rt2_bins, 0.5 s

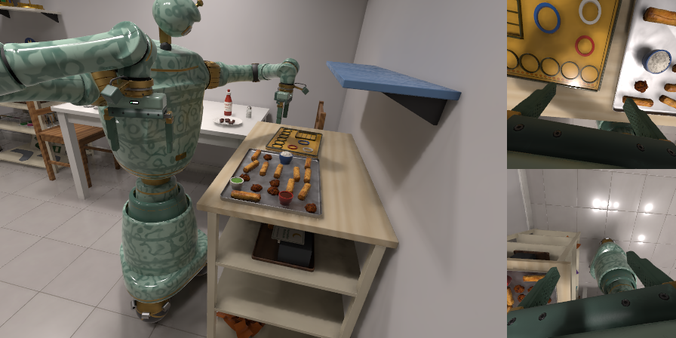R 363 -327 220, 0 0 -100, -82 -58 0, 110. L 404 397 155, -1 0 -100, 18 -98 -1, 110. Base. Camera 852 -699 460, -42 80 -44, 86 50 8

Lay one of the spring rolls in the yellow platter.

0 128 128 128 128 128 128 0 129 98 118 128 128 124 19 128 128 128
